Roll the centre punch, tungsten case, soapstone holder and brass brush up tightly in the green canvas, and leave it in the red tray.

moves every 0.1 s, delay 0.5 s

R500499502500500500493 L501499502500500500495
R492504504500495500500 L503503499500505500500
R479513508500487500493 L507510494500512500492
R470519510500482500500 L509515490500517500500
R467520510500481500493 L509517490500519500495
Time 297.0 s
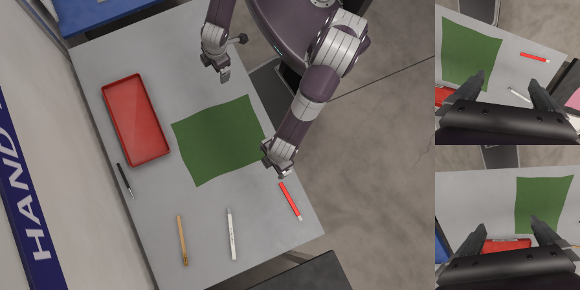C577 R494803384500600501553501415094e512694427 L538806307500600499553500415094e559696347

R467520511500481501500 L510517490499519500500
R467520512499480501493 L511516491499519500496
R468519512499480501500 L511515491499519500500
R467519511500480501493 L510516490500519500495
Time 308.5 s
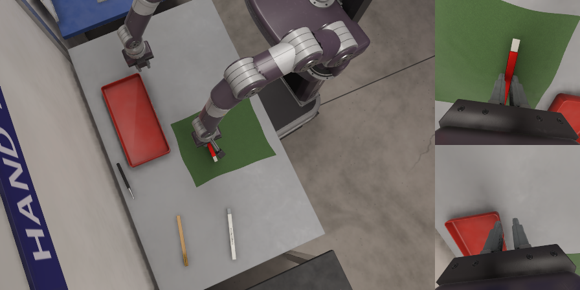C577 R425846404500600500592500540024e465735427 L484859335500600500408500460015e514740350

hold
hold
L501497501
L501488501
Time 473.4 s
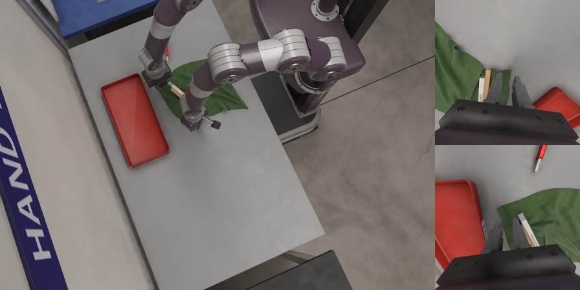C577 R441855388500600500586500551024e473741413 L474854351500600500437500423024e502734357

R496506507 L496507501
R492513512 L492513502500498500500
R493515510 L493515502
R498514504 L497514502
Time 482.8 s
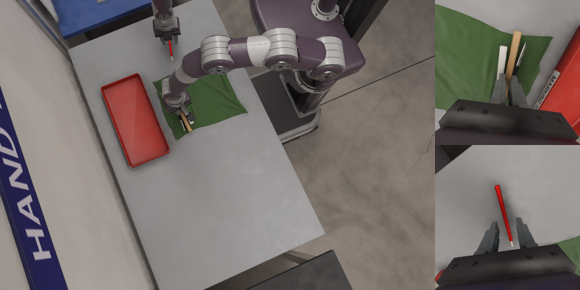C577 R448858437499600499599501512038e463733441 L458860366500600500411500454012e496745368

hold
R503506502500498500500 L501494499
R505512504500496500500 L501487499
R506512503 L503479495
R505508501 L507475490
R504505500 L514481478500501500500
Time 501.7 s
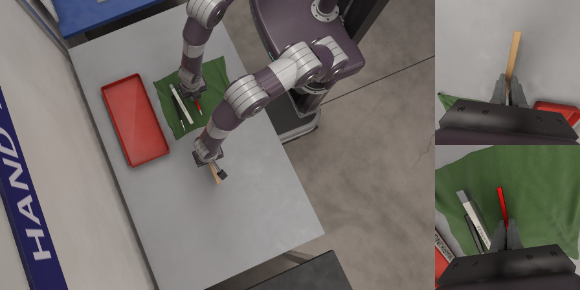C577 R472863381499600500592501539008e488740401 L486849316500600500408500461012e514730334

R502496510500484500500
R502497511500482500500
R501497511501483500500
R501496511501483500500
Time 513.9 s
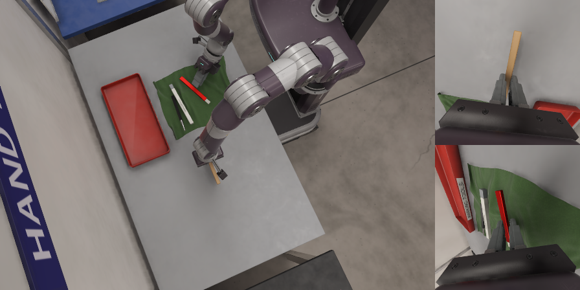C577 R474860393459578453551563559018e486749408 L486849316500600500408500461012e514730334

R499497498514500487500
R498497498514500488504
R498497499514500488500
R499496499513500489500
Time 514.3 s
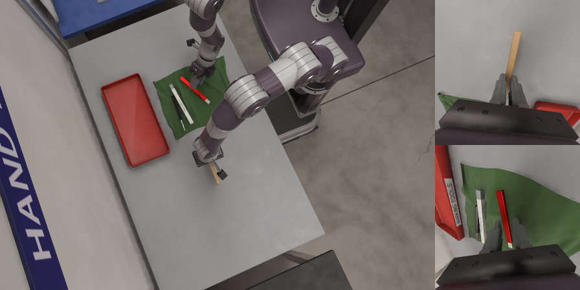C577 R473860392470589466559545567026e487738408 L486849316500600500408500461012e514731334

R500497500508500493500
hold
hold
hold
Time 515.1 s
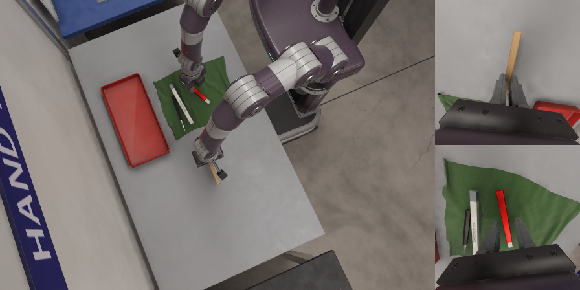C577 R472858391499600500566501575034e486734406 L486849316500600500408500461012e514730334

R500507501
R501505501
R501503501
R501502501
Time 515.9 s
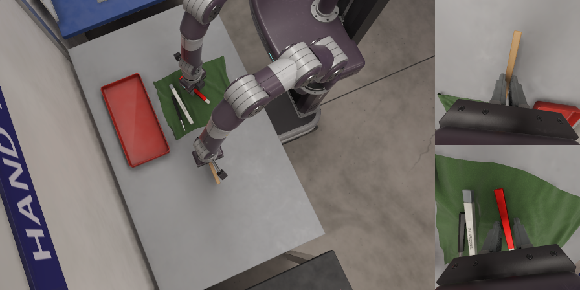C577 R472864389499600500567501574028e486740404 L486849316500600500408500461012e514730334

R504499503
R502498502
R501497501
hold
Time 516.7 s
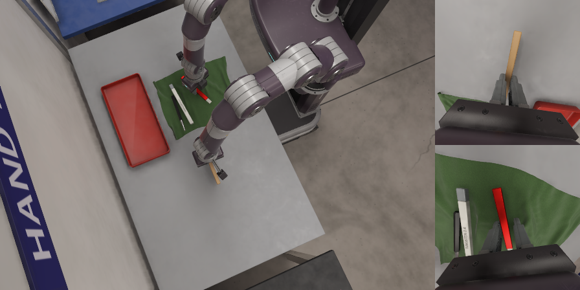C577 R474864390499600500567501574028e486740404 L486849316500600500408500461012e514731334

R500499501
hold
hold
R500495499500502500500
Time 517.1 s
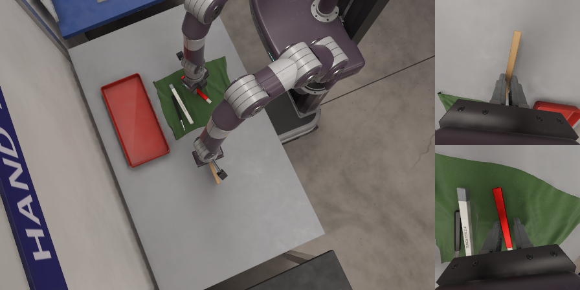C577 R474864390499600500567501574027e487739404 L486849316500600500408500461012e514730334

R499490497500505500500
R497490493500511500500
R496492490499515500500
R495494488499517499500
R495494488499518499500
R495494488500518500500
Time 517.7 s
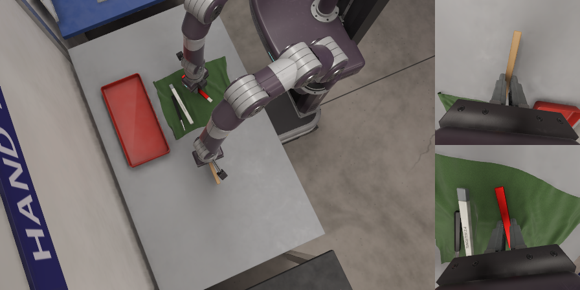C577 R474864390499600500568501573015e487739404 L486849316500600500408500461012e514730334

R495494489500517500500
R497496493500511500500
hold
hold
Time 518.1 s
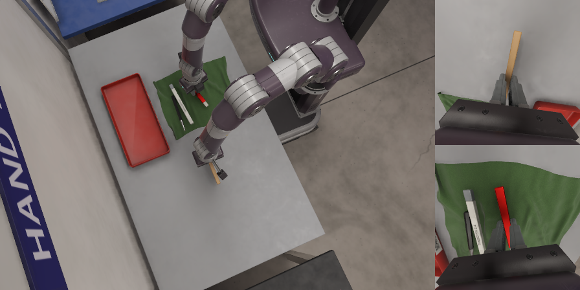C577 R472860386500600499581501559015e488737404 L486849316500600500408500461012e514730334

hold
R499505501
R497511501
R497511501
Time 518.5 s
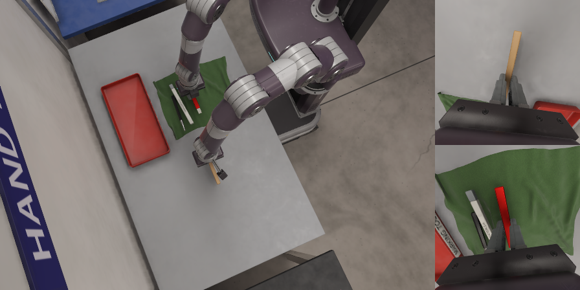C577 R470859381500600500592500540015e488737403 L486849316500600500408500461012e514730334

R499508501
R500505501
R501503501500500500510
R501501501500500500508
R500498501
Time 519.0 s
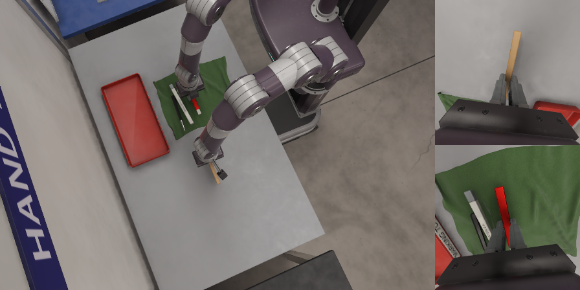C577 R470861381500600500592500539015e487739403 L486849316500600500408500461012e514730334

R499489502
R496481504
R487483508500498500500
R478490512500496500500
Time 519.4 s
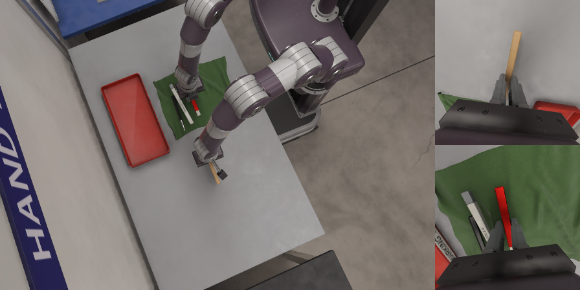C577 R469864381500600500592500539025e487742402 L486849316500600500408500461012e514730334

R473495514500495500503
R473496515500495500500
R473496515500496501500
R476496514500496501500
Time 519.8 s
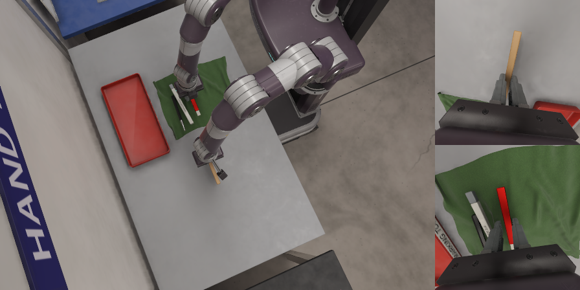C577 R469860381500600500592500539023e487739403 L486849316500600500408500461012e514730334

R485497509
hold
R500499501
hold
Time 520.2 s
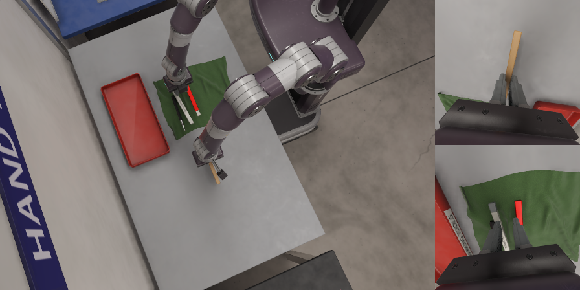C577 R458857386500600499589500545026e481738409 L486849316500600500408500461012e514730334

hold
hold
R500505502
R499511502
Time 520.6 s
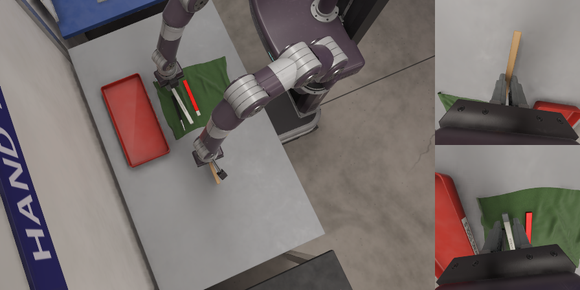C577 R452857390500600499588500548026e478738412 L486849316500600500408500461012e514730334

R500513502
R501512502
R500509501
R500506501
R501503501
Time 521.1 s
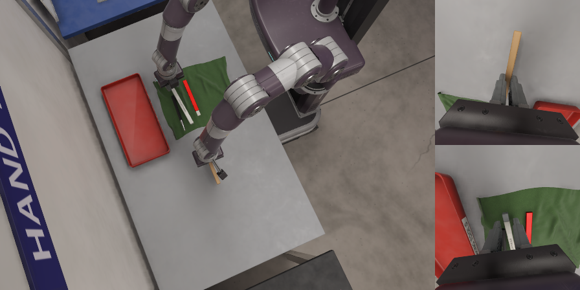C577 R451857390499600500588501548026e478739412 L486849316500600500408500461012e514730334

R501502501
hold
hold
R501499501500500500474
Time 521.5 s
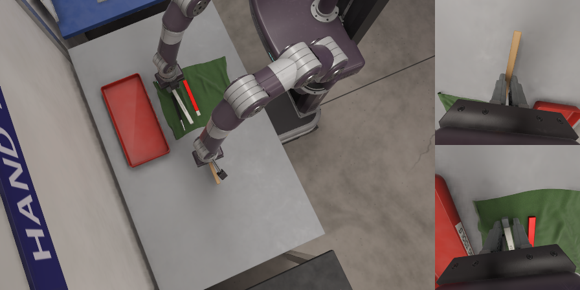C577 R451863390500600500588500548026e477743411 L486849316500600500408500461012e514730334

hold
hold
hold
hold
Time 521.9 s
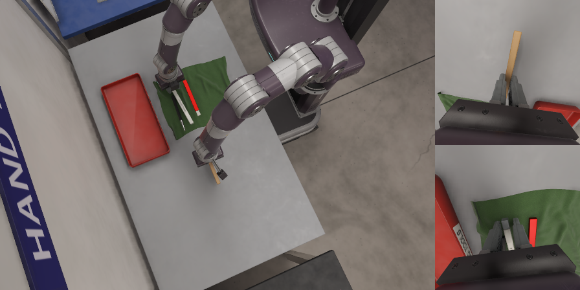C577 R451864390499600500588501548026e476745411 L486849316500600500408500461012e514730334

hold
R502497503500502500500
R504496505500503500500
R507497507500505500500
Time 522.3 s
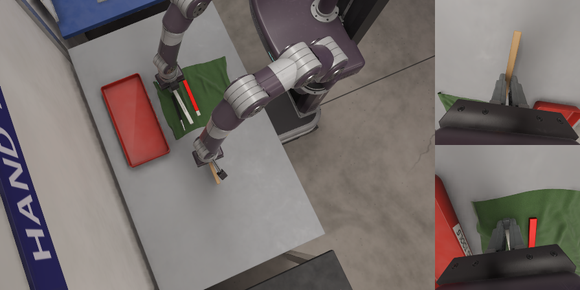C577 R451864390500600500588501548013e476745411 L486849316500600500408500461012e514730334

R508499508500506500500
R506500507499505500500
R504501505499504500510
R502501503500502500507
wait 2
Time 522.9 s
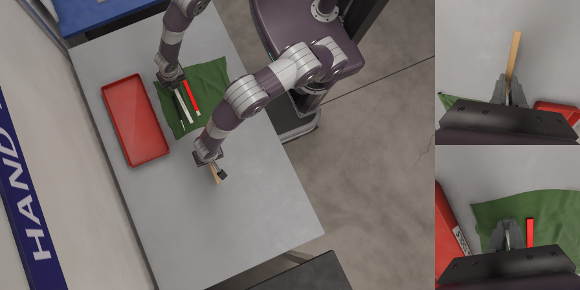C577 R452863391499600500589501545013e477743412 L486849316500600500408500461012e514730334

R501497500
R502487497
R502478491
R503482478500501500500
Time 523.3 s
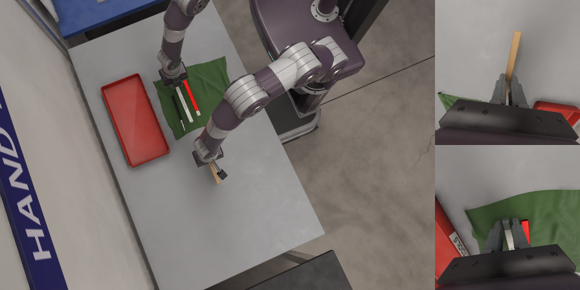C577 R454864393499600499592501539023e477743412 L486849316500600500408500461012e514730334

R505491467
R505497461500502500500
R505498460
R505498460499501500500
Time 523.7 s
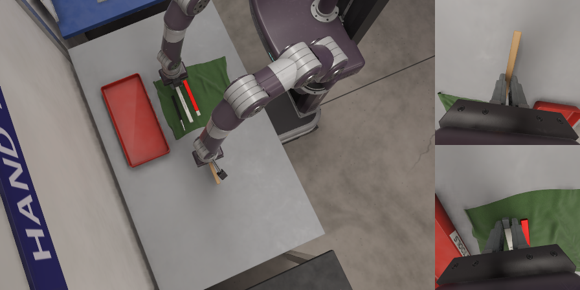C577 R454862393499600500592501539020e477741412 L486849316500600500408500461012e514730334

R505498464499501500500
R504499478
R502499492
hold
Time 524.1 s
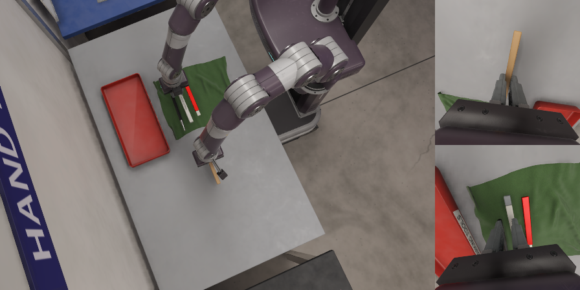C577 R456857383499600500592501538020e482740407 L486849316500600500408500461012e514730334

hold
R500505503
R499511503
R500513502
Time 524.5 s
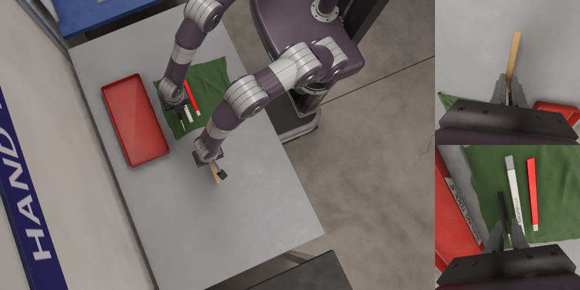C577 R458857367499600500593501536020e486745401 L486849316500600500408500461012e514730334

R500511501
R500508501
R500505502
R500503501
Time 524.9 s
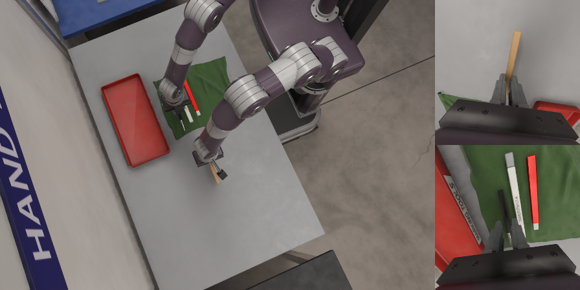C577 R458857366499600500593501536020e486746401 L486849316500600500408500461012e514730334

hold
R501500501
hold
R501499501500500500479
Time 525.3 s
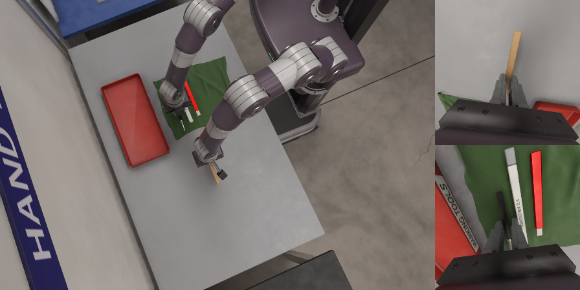C577 R457863367499600500593501536020e485750400 L486849316500600500408500461012e514730334

hold
hold
hold
hold
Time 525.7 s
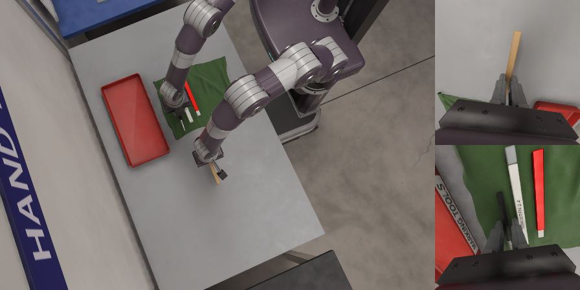C577 R457864367499600500593501536020e485751400 L486849316500600500408500461012e514730334

hold
R501491502
R502483503
R506481509
R513485517500499499500
R517491523
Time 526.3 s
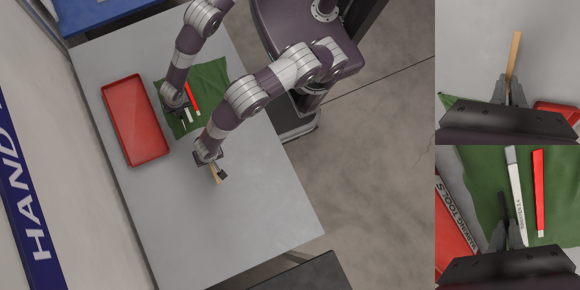C577 R457864366499600500593501536012e485751400 L486849316500600500408500461012e514730334

R520496526500498500500
R521499528
R520499526501498500500
R513499517
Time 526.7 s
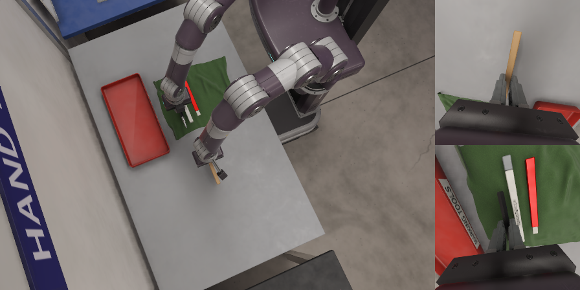C577 R459858369499600499593501536012e486746401 L486849316500600500408500461012e514730334

hold
hold
hold
R501505501
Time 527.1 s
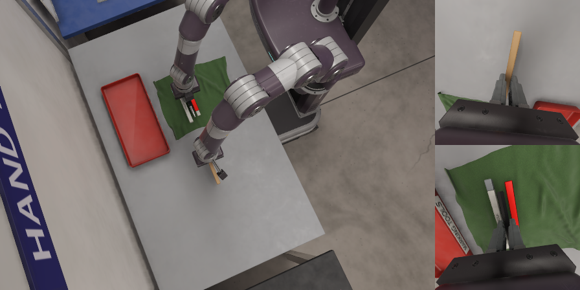C577 R466857378499600499592501538012e487738403 L486849316500600500408500461012e514730334

R501509502
R501510502
R500506501
R500504501
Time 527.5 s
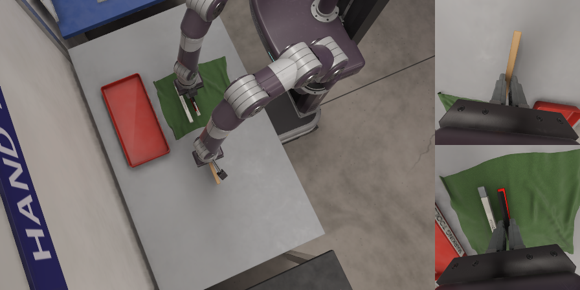C577 R469857382499600500592501539012e488736404 L486849316500600500408500461012e514730334

R500502501499500500510
R501501501499500500507
R501500501500500500500
hold
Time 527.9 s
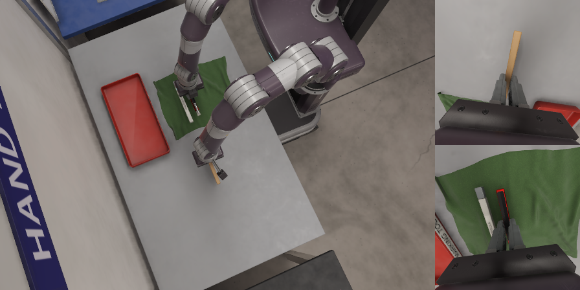C577 R469861382499600500592501539012e487739404 L486849316500600500408500461012e514730334

hold
hold
R501484501
R499470504
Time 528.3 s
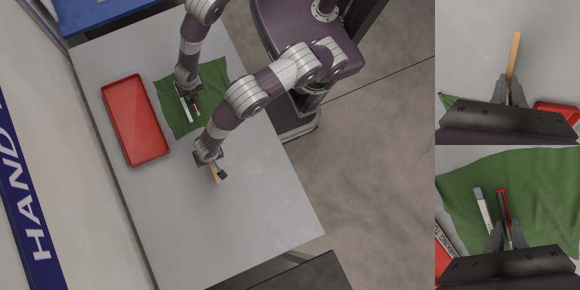C577 R469862382499600499592501539019e487740403 L486849316500600500408500461012e514730334

R488470517
R477481533500500500503 L499498504
R469491542 L492499518
R466496545 L486500534499500500500
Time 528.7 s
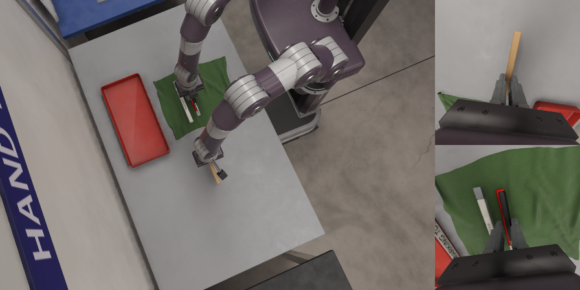C577 R469861382499600500592501539019e487740403 L486849316500600500408500461012e514730334

R465499547 L483500542498500499500
R466499548 L482499543
R467499547 L483499543499500500500
R467499546501500500503 L483500543499500500500
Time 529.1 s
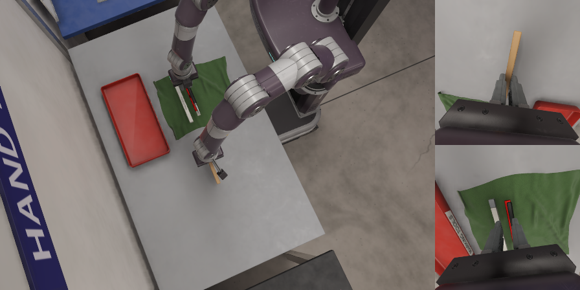C577 R465852388499600499592501539022e485731410 L486849316500600500408500461012e514730335

R466499547 L483501543
R467499544 L482501542499500500500
R479499529 L482500542499501500500
L482500542499500499500
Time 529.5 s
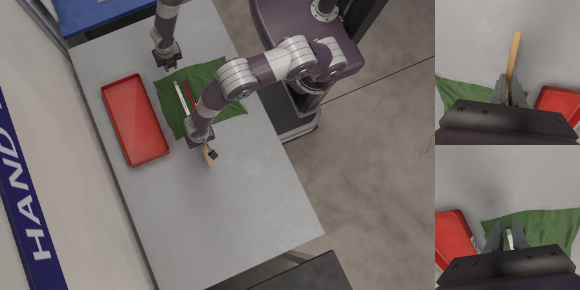C577 R448851408500600499592501539022e475730423 L478849333501600498408500461012e508730345

L483500542
L483500541499500500500
L483500542
L484500540499500500500
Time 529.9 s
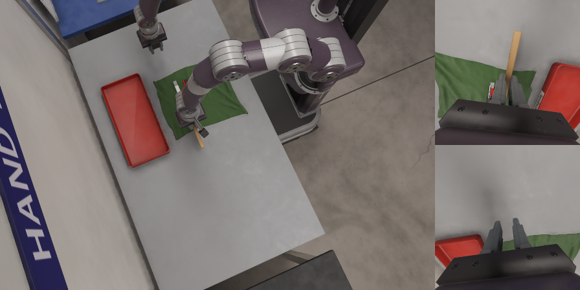C577 R435851426500600499592500539025e467732436 L471850351502600495408500461012e503731358

L490500526
hold
hold
hold
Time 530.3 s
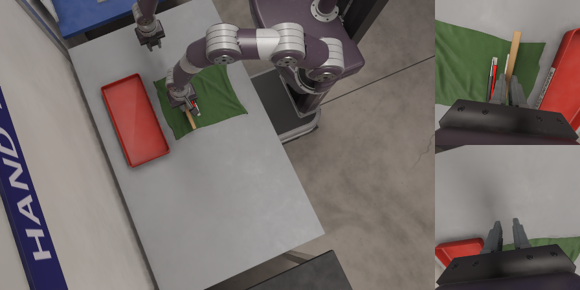C577 R434851427500600499592500539025e467732438 L463850368503600493408500461012e500734371

hold
hold
R501499499
L501499499
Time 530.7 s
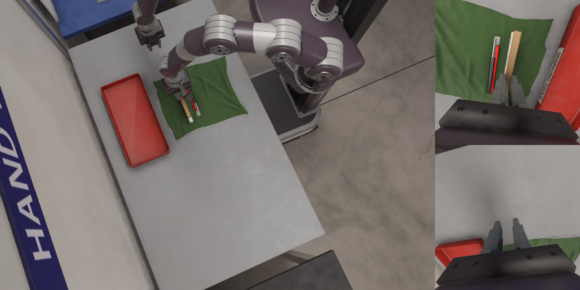C577 R434851427500600499592500539025e467732438 L459850378503600492408500461012e499737379

hold
hold
hold
L502506500
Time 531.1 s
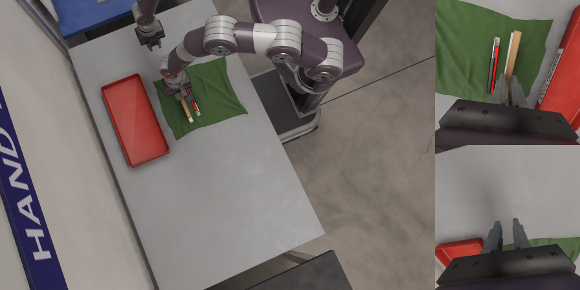C577 R434851427500600499592500539025e467732438 L459850377503600493408500461012e499737378

L503513500
L503514500
L501510500
L501507500
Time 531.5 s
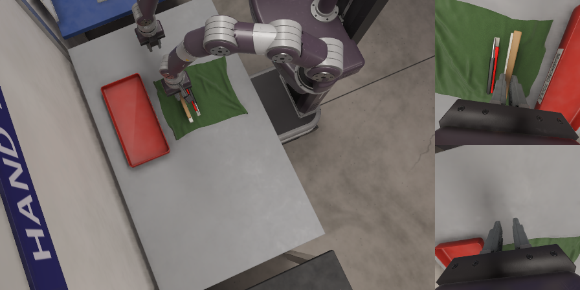C577 R434851427500600499592500539025e467732438 L459850377503600493408500461012e499737378

L501505500
L501503500
L501502500
hold
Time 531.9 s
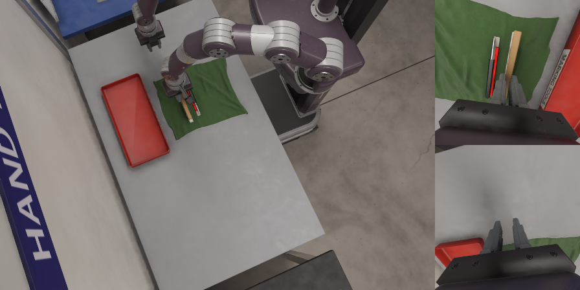C577 R434851427500600499592500539025e467732438 L459854377503600493408500461012e498740378

hold
hold
hold
L501500500
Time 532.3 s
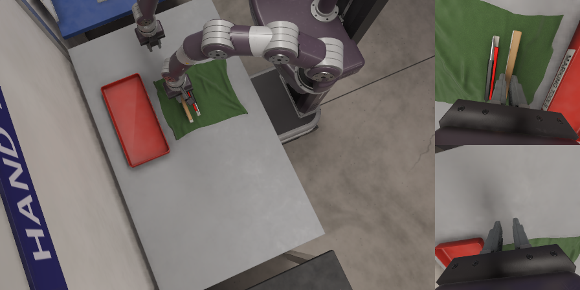C577 R434851427500600499592500539025e467732438 L459857377503600493408500461012e497743379

hold
hold
L502500499
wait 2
L501500500
L501500500500500500510
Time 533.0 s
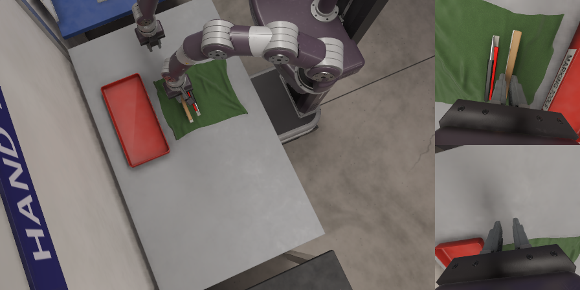C577 R434851427500600499592500539025e467732438 L459858377503600493408500461012e497743379

L501500500500500500508
hold
hold
L501497500501500500509
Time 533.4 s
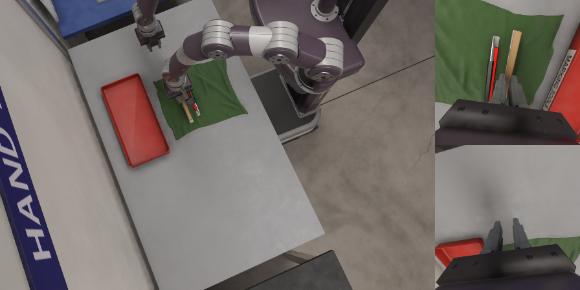C577 R434851427500600499592500539025e467732438 L459858377503600493408500461012e497743379

L502491500
L504486501502500501540
L508489503504500502540
L510494504506500503522
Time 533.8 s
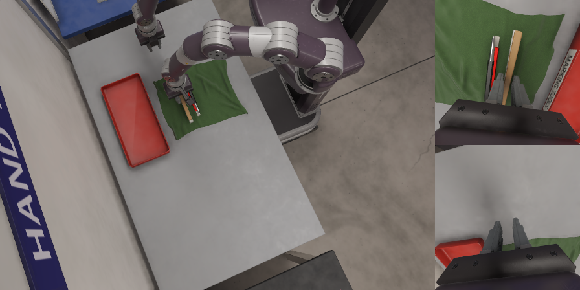C577 R434851427500600499592500539025e467732438 L459858377503600493408500461020e497744379

L508497502505500502500
hold
hold
hold
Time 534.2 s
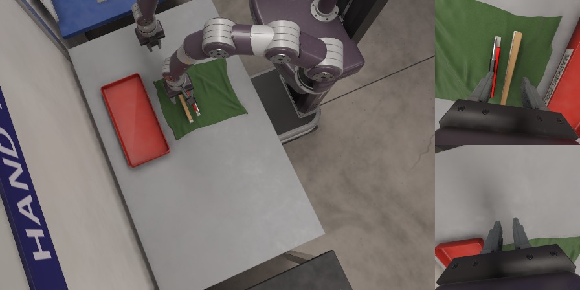C577 R434851427500600499592500539025e467732438 L460854378502600495408500461069e498741378

L501507500
L501514500
L500517499
L500515499
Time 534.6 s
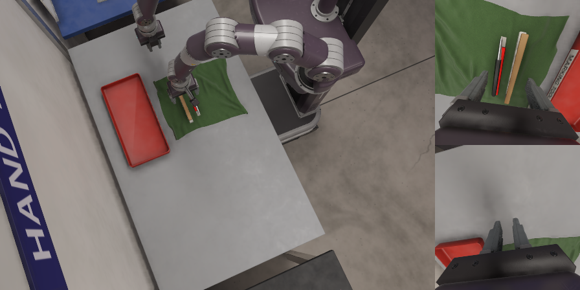C577 R434851427500600499592500539025e467732438 L462854378500600500408500461080e499737377

L501512500
L502508500
L501504500
L501503500500500501493
